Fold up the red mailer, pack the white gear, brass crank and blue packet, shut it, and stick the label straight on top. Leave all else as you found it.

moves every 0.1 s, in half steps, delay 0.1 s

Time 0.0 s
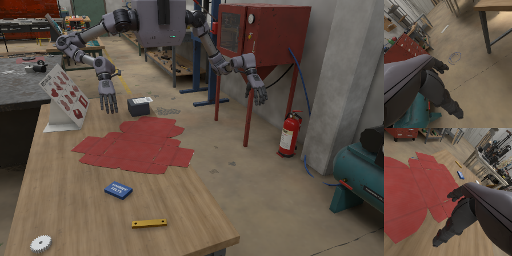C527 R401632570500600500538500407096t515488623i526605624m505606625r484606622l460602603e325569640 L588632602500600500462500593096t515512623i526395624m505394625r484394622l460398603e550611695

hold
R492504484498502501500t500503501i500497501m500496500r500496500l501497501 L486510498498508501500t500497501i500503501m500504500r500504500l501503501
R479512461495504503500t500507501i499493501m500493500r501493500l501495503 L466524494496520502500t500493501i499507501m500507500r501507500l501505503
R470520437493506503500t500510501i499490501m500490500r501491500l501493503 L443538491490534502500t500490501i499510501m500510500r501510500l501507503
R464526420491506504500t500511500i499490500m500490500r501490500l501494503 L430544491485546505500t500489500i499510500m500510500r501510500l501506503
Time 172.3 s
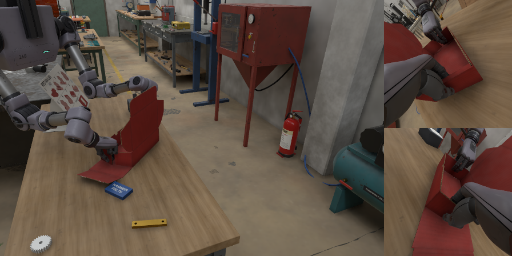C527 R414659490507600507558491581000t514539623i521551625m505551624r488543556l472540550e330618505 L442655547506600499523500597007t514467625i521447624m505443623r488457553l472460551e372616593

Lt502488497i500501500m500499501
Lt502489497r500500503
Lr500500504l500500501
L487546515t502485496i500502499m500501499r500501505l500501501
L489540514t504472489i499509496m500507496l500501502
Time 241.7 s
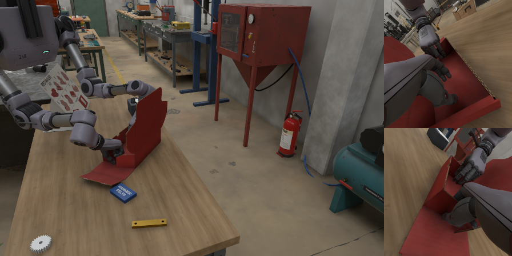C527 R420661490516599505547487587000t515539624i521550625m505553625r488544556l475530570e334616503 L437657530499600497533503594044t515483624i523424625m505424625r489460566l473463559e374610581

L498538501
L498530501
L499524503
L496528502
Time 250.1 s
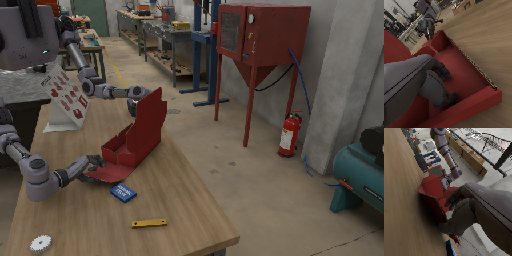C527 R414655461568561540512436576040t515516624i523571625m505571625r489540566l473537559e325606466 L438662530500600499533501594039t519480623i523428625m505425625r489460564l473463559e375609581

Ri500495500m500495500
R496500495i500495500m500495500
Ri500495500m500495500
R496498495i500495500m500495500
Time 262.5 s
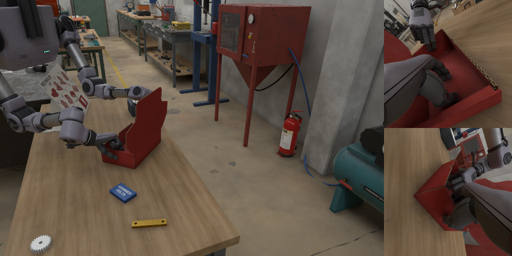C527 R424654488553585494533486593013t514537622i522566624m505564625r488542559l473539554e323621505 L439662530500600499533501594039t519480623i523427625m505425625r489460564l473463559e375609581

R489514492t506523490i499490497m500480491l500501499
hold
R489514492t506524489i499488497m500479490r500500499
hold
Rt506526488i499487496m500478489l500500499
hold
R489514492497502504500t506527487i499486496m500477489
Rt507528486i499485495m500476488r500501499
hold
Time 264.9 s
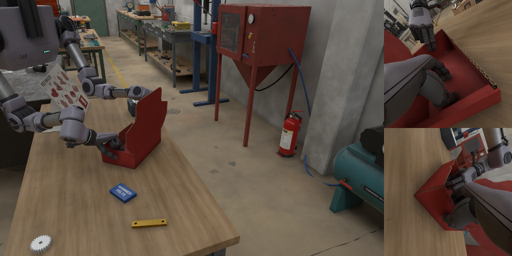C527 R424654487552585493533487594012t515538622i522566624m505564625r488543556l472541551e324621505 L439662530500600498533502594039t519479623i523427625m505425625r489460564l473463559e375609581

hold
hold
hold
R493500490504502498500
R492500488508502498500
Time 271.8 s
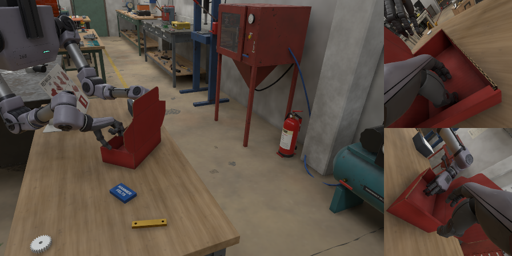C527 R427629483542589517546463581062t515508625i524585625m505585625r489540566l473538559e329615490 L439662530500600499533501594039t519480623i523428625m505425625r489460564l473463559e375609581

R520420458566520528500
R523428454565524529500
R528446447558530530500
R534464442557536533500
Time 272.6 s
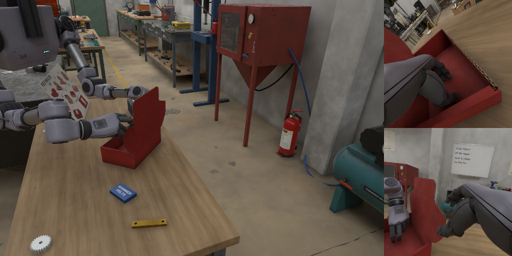C527 R440612463530564571588452506062t515508625i524585625m505585625r489540566l473538559e337600470 L438662530500600498533501594039t519480623i523428625m505425625r489460564l473463559e375609581

R533548453550542536500
R530552460552540535500
R528556469553538533500
R526556479553536533500
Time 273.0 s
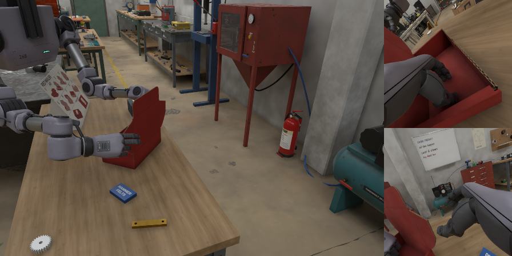C527 R448620455539542582592480467062t515508625i524585625m505585625r489540566l473538559e340597469 L438662530500600499533501594039t519480623i523428625m505425625r489460564l473463559e375609581

R521552492544530528500
R517540508531522519500
R513526527516512510500
R508512545
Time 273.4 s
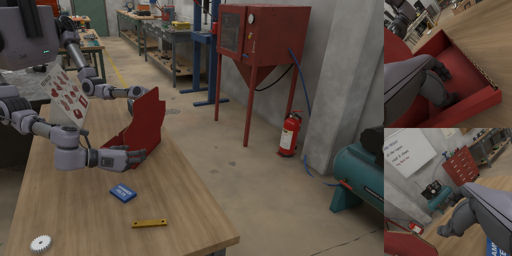C527 R452628456547527584587503450062t515508625i524585625m505585625r489540566l473538559e342598472 L438662530500600499533501594039t519480623i523428625m505425625r489460564l473463559e375609581

R494502547
R478502537
R463502524
R456502519
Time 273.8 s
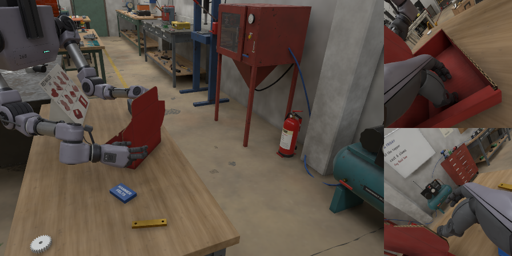C527 R450628464547528584586504450061t515509625i524585625m505585625r489540566l473538559e336607479 L439662530500600499533501594039t519480623i523428625m505425625r489460564l473463559e375609581

R450506517
R454508519
R456508525t501498500
R464508532t501497499
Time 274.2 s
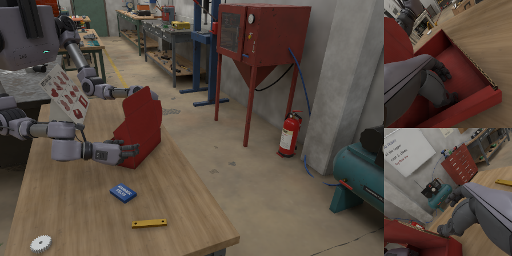C527 R441629468547528584586503450059t515511625i524585625m505585625r489540566l473538559e326614482 L439662530500600499533501594039t519480623i523428625m505425625r489460564l473463559e375609581

R474506539t501496499
R487500544t500494500
R502496546t500493500
R513492547t501493500
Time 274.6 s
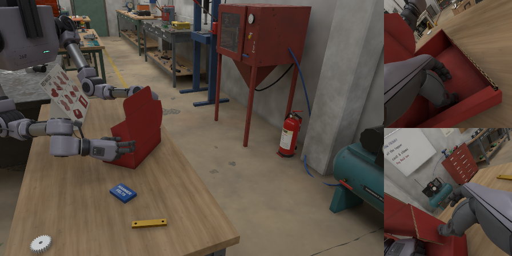C527 R439629476547528584586503450060t514511624i524585625m505585625r489540566l473538559e323618488 L438662530500600499533501594040t519481623i523428625m505425625r489460564l473463559e375609581

R520494543t501493500
R522496538
R516498525
Rt501499500
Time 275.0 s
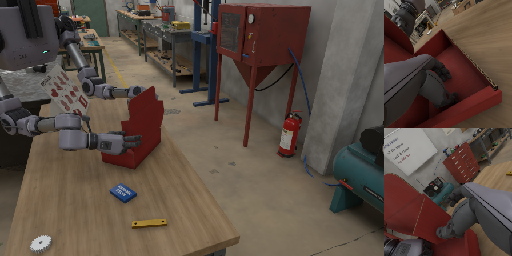C527 R443627483547528584587504450066t515504624i524585625m505585625r489540566l473538559e327618494 L438662530500600499533501594039t519480623i523428625m505425625r489460564l473463559e375609581

Rt501501500
hold
Rt501503501i500498500m500498500
R497502504t500507501i500495500m500495500
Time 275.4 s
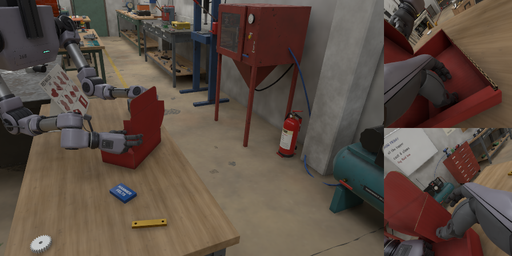C527 R444627484547528584587503450065t515505624i524585625m505585625r489540566l473538559e327618494 L438662530500600499533501594039t519480623i523428625m505425625r489460564l473463559e375609581

R499502507t500510500i499492500m500492500
R501504511t500511500i499490500m500490500
R501504511t500511500i499489500m500489500
R498502510t500511500i499489500m500489500
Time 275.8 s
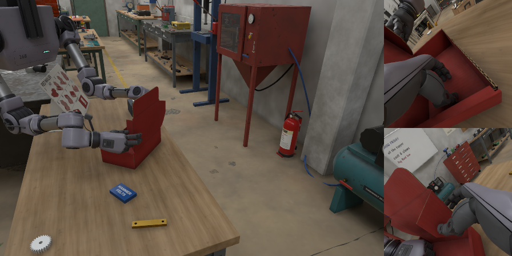C527 R444627485547527584587504450043t515515625i523574625m505573625r489540566l473538559e327618496 L438662530500600499533501594039t519480623i523428625m505425625r489460564l473463559e375609581

R498502510t500510500i499489500m500489500
R500502509t500498500i500495500m500495500
R500502509t499500500i500499500m500499500
R500502509t500508498i500497499m500498499r500500499l500500499
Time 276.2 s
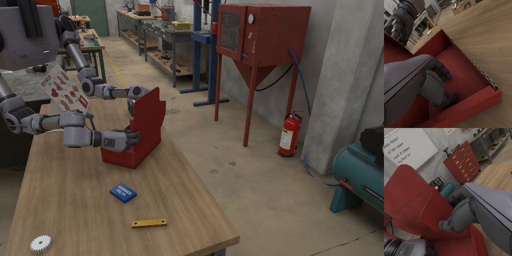C527 R445627487547528584587503450031t515519625i522565626m505565626r489540566l473538559e328618497 L438662530500600499533501594040t519480623i523428625m505425625r489460564l473463559e375609581

R499502512r500500498l500500498
R501502511t501508499i500496499m500496499r500500497
R500502509t501506499i500495499m500495498l500500498
R500502509t501506499i500495499m500494498r500501498l500501498
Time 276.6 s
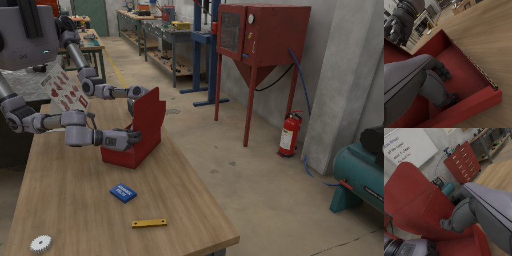C527 R445627489547528584587503450022t515526624i522563625m505563625r489540563l473538557e328618499 L438662530500600499533501594039t519480623i523428625m505425625r489460564l473463559e375609581

R500502509t501507499i500495499m500494498r500501498
R502502508t501508499i500496499r500501498l500501498
R501502506t501509499i500495499m500495499r500500498
R501502506t501509498i500495499m500494499r500500498l500500498
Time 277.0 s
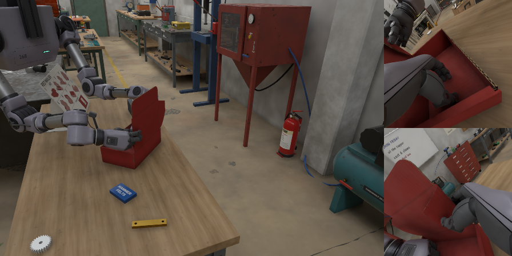C527 R446627490547528584587503450012t515531623i521558624m505559624r488541561l473539555e329618500 L438662530500600499533501594039t519480623i523428625m505425625r489460564l473463559e375609581

R501502506t501509498i500494499m500493499
R501502506t501509498i499493499m500493498r500501498
Rt501509497i499493498m500493497r500501498l500501499
Rt501508498i500496499m500495499r500501498l500501498
R496502502t501505499i500497499m500497499r500501498
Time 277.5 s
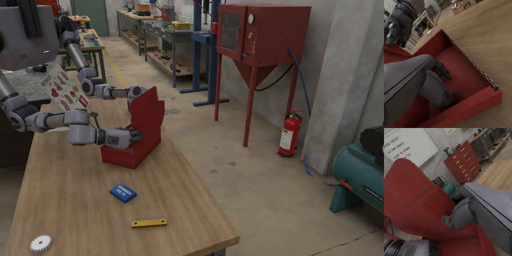C527 R447627491547528584587503450005t514535623i521554624m505556624r488542557l472540552e330618501 L438662530500600499533501594040t519481623i523428625m505425625r489460564l473463559e375609581

Rt501502500i500499500m500498500l500501498
Rt501500500m500499500l500500499
Ri500499500
Rt500501500i500499500m500499500l500500501
Rt500501500i500500499m500500499
R496502502t500500499i500501500
Rt500499500i500501500m500501500
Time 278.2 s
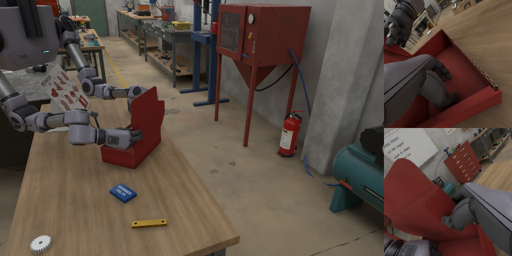C527 R447627491547528584587503450007t514533623i521555624m505557624r488543556l472540552e330618501 L438662530500600499533501594040t519481623i523428625m505425625r489460564l473463559e375609581

Rt500499500i500501500m500501500
Rt500497500i500503500m500504500
Rt500493500i501509500m500509500r500498503l500499502
Rt501487501i501514501m500513501r500498504l500499504
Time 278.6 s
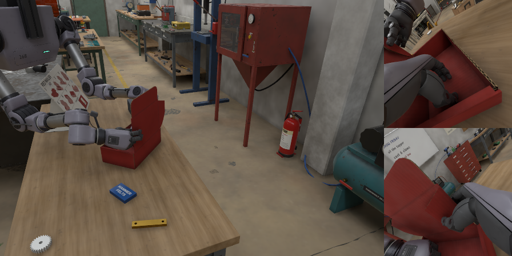C527 R447627491547528584587503450016t514529623i522559624m505561624r488542557l472540552e330618501 L438662530500600499533501594040t519481623i523428625m505425625r489460564l473463559e375609581

Rt502483501i501515501m500513501r500496506l500499504
Rt502484500i501511500m500510500r500499508l500499504
Rt501488500i501506500m500506500r500500508l500499503
Rr500501508l500499503
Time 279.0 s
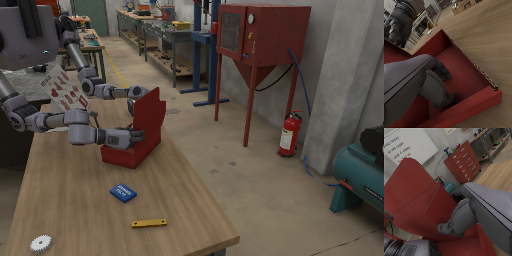C527 R447627491547528584586503450050t516510624i523575625m505575625r489540565l473538558e330618501 L438662530500600499533501594040t519481623i523428625m505425625r489460564l473463559e375609581

Rt500498500
Rt500501500i500501500
Rt500503500r500500502
Rt500504500r500500502
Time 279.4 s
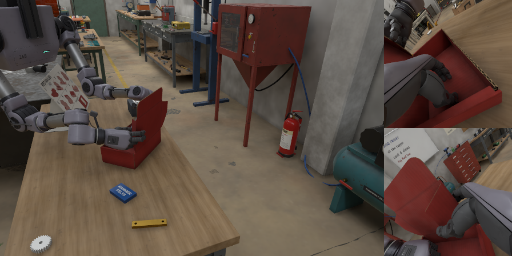C527 R447627491547528583586503450053t516508624i523576625m505576625r489540570l473538559e330618501 L438662530500600499533501594040t519481623i523428625m505425625r489460564l473463559e375609581

Rt500506500
Rt500506500r500500501
Rt500507500
Rt500506500r500499498
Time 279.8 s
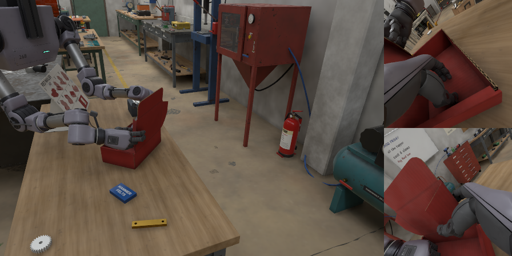C527 R447627491547528583586503450049t516512624i523576625m505576625r489540571l473538560e330618501 L438662530500600499533501594040t519481623i523428625m505425625r489460564l473463559e375609581

Rt499506500r500500499
Rr500500498
Rr500500498
Rr500501497
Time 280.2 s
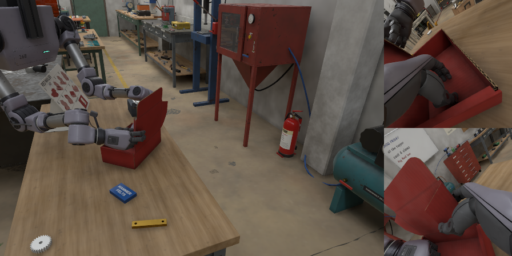C527 R447627491547528583586503450045t515516624i523576625m505576625r489540568l473538560e330618501 L438662530500600499533501594040t519481623i523428625m505425625r489460564l473463559e375609581

Rr500501497
hold
Rt501501500r500500498
hold
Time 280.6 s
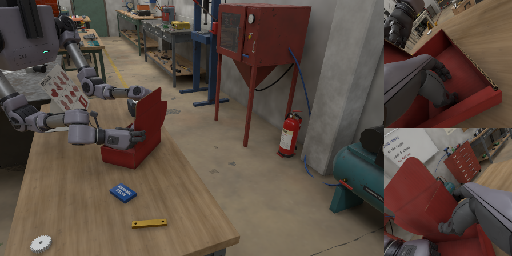C527 R447627491547528584587503450045t514516624i523576625m505576625r489541565l473538560e330618501 L438662530500600499533501594040t519481623i523428625m505425625r489460564l473463559e375609581

hold
Rr500499500
hold
Rt501500500r500499501
R495502498 L487522501
R494502492r500499501 L487508501
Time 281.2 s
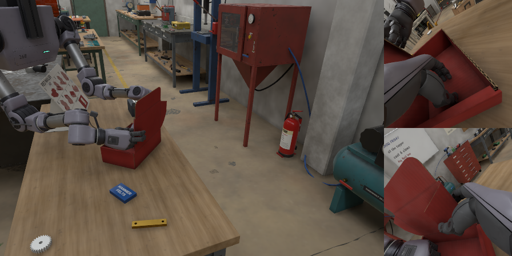C527 R447627491547528584587503450045t515516624i523576625m505576625r489540565l473538560e330618500 L438662530500600499533501594040t519481623i523428625m505425625r489460564l473463559e375609581

R492502488 L489484501
R493500486r500500501 L496458500t499501501
R496500486 L500432500t500502501i500499500m500499501r500500502l500500501
R498500486t500500501 L502422499t500501500
